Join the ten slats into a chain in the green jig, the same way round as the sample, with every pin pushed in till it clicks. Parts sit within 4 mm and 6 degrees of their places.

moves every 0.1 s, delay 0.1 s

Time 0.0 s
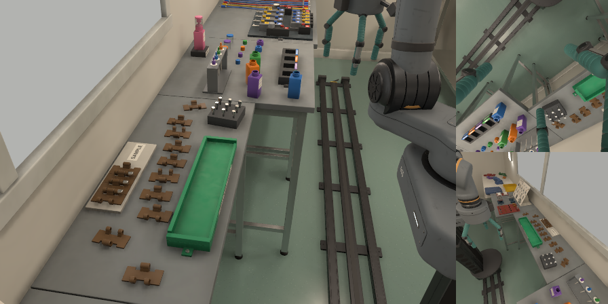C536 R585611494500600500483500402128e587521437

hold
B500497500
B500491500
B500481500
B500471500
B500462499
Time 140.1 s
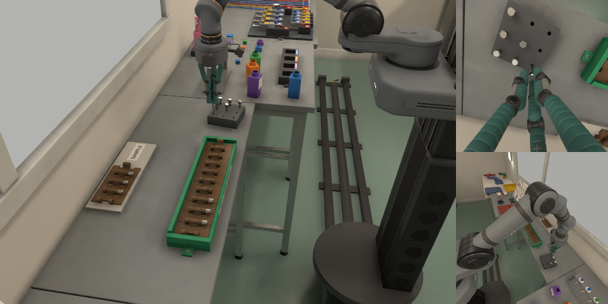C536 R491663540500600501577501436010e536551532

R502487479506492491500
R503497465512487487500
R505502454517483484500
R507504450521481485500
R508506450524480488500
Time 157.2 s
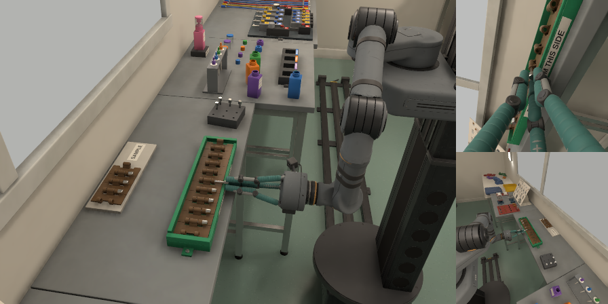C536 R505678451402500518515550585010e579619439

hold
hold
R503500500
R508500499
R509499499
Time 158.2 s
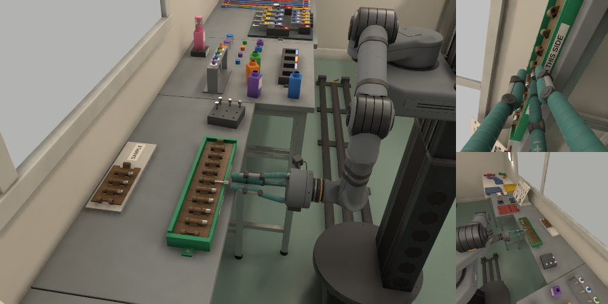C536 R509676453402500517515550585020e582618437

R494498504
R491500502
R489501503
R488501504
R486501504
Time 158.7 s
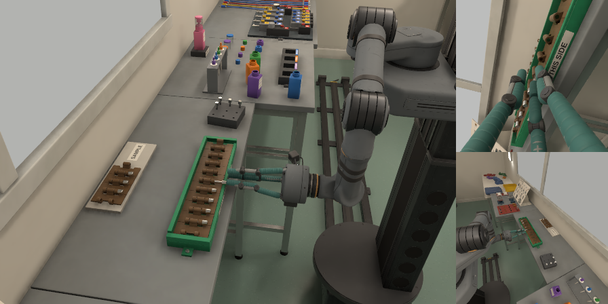C536 R506675455401500517515550585019e578617439

R485501504
R486501505
R489501504
R492501503
hold
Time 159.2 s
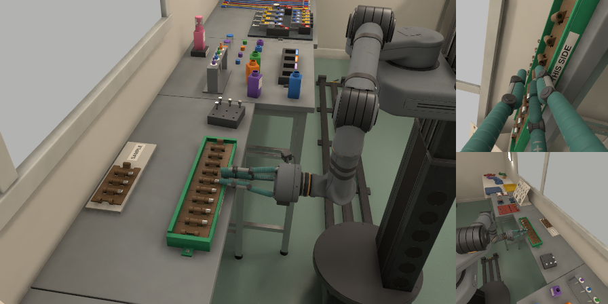C536 R501675456401500517514550585019e574617441

hold
R498501502
R502499501
R505490501501502499500
R507481503502504499500
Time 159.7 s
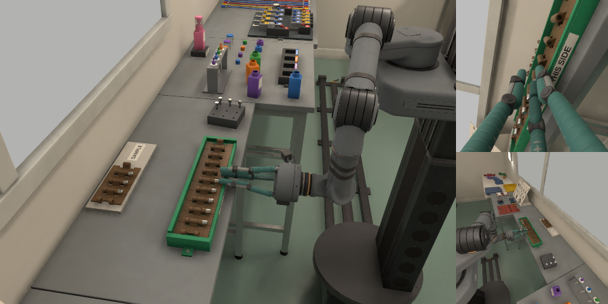C536 R502675456402500517515550585020e574616441

R505482515504512497500
R502488528506521494500
R500494538506528491500
R501497543505531488500
R503498545502531486500
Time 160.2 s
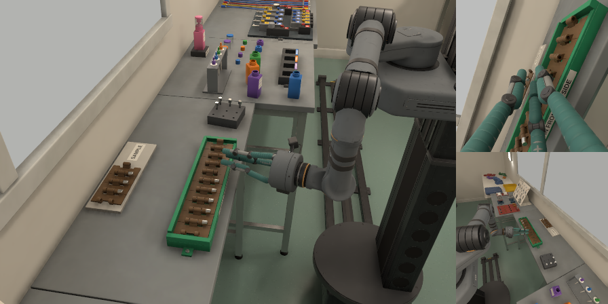C536 R503668467411506544543541581020e571604437

R504497545500531485500
R506497544497530485500
R508497543495530484500
R509496542492529484500
R510496541488528486500
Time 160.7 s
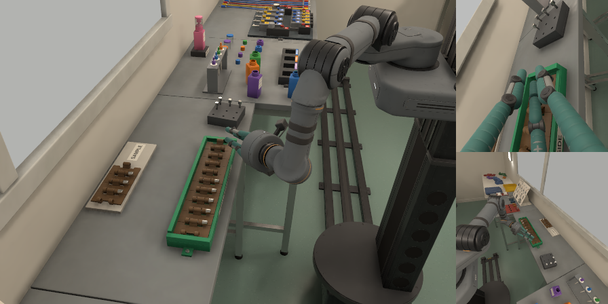C536 R507666493460530586591519536020e554591445

R511496540485527487500
R511496538483527488500
R511496536480526491500
R510496535478525494500
R509496535477524497500
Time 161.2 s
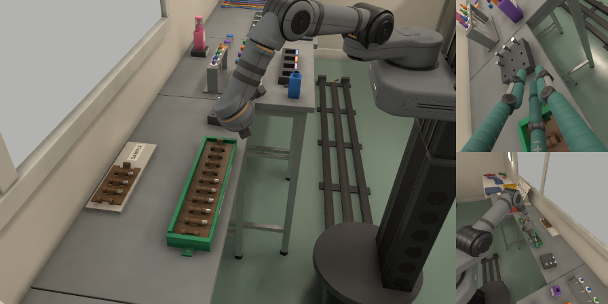C536 R512664514512562578599501484020e536574471

R507496534476523500500
R506496533475522505500
R504496533475522509500
R502496535477521513500
R499498536479520516500
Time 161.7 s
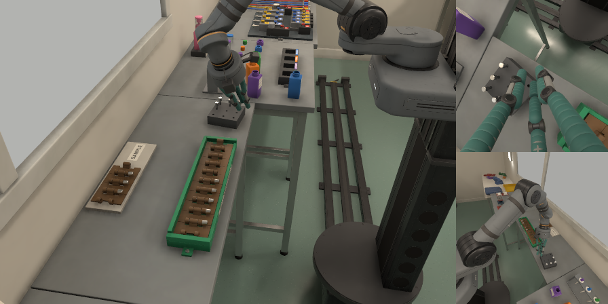C536 R515662532529590532584492447020e533555509

R498500536481520519500
R497502535485518520500
R497503529491514517500
R498503518495509511500
R498502508498504505500
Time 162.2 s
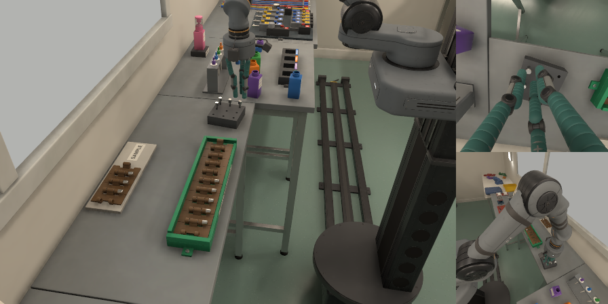C536 R514662551503600501565499424020e546542540

hold
hold
hold
R500504499
R500508499
R500512499
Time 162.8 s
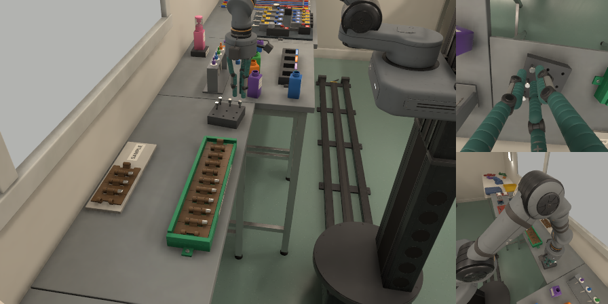C536 R514663552500600500564500423020e547541543

R500513500
R500511500
R500508500
R500505500
hold
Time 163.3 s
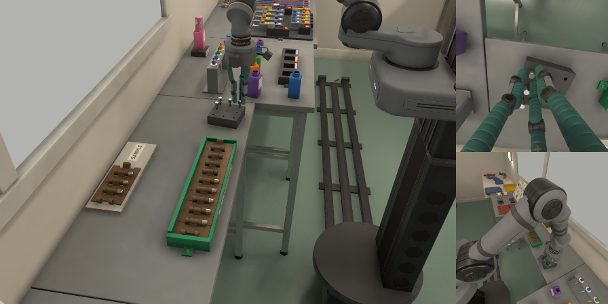C536 R514669551500600500564500423020e544545544

hold
R500499500500500500480
hold
hold
hold
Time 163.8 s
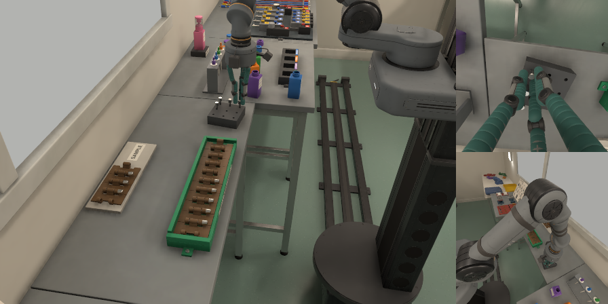C536 R514669551500600500564500423012e543545544

hold
hold
hold
hold
R500492500
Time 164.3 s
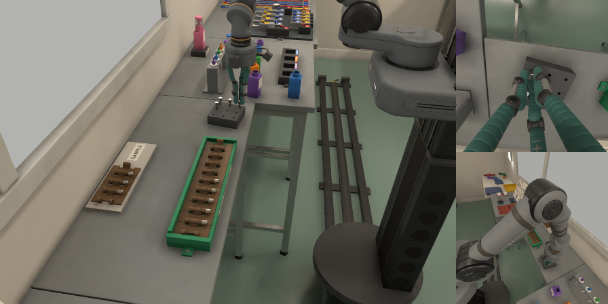C536 R514669551500600500564500423011e543545544

R500483500
R501473500
R501468498501499499500
R499475491502496495500
R498487482503492490500
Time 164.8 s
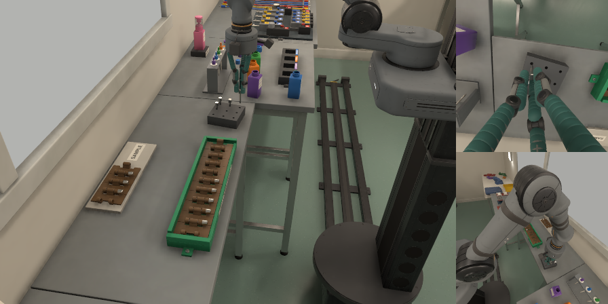C536 R514659551500600501565500424010e550539542

R498497471507487485500
R498502461512483481500
R499504457516480481500
R499505458519479484500
R500506460521479488500
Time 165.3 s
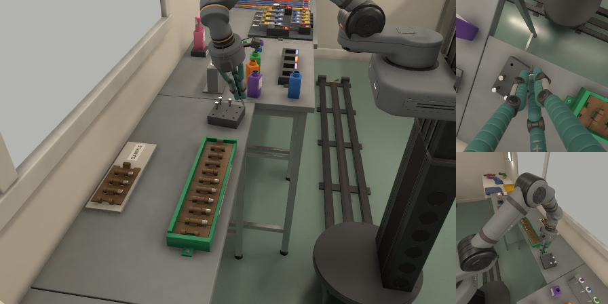C536 R513656533527593524583490445010e539547521

R500506461523479491500
R499507462523478495500
R498508463523478499500
R499508464523477502500
R499508464521476505500
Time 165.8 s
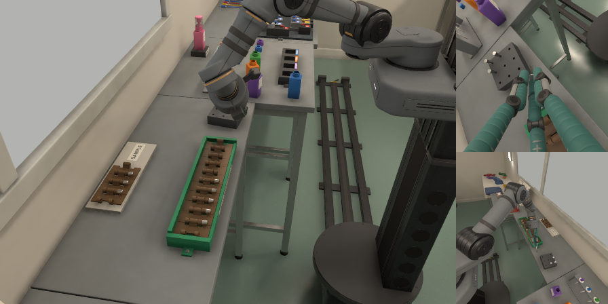C536 R513660512518569570598497478010e535564482

R499508464519476508500
R499508465517476511500
R499508465515475513500
R499508465513474514500
R500507465510473515500
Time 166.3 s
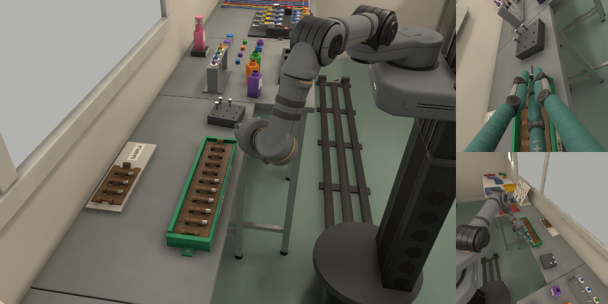C536 R512664494475543587597514521010e549580451

R501507466507473515500
R502507467504473515500
R503507467502473515500
R504506467500473515500
R505506468498472515500
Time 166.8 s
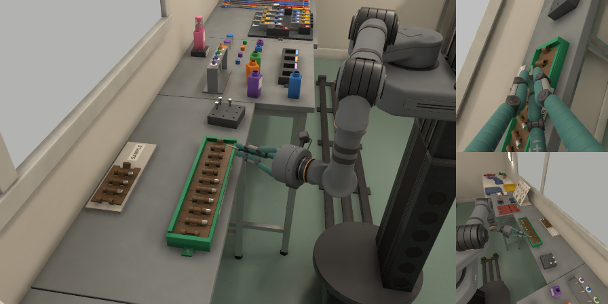C536 R513668473422516561562535570010e571596435

R504510469496472513500
R502514472495474511500
R500516481496480507500
R498515490497488504500
R498509496498495501500
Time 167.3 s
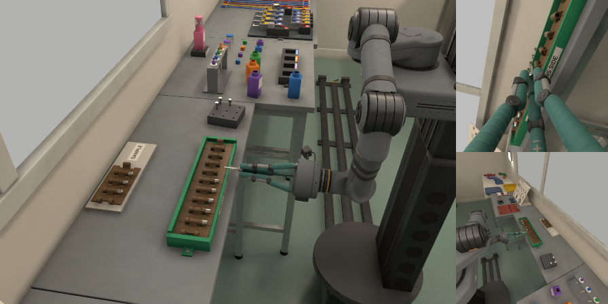C536 R515675459402500520518549585010e586615435

hold
hold
hold
R497503502
R494506503
